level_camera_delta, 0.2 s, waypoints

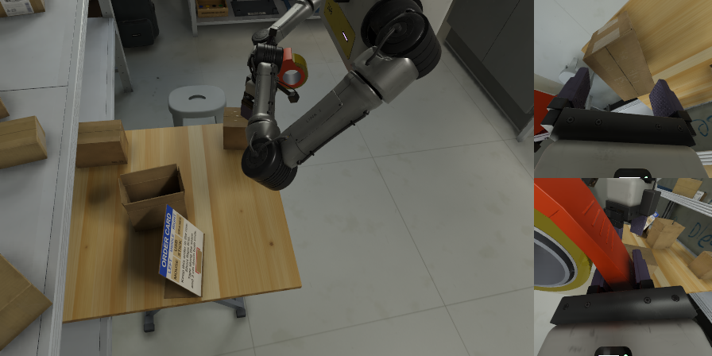R 46 805 1013, -2 -1 -100, -91 -41 2, 30. L 31 818 880, -11 99 -1, -60 -8 -80, 94. Base. Camera 1079, 6 80 60, 100 -7 0

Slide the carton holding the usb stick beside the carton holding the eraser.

R488496504500500487470 L513506502507471513500 B500500500
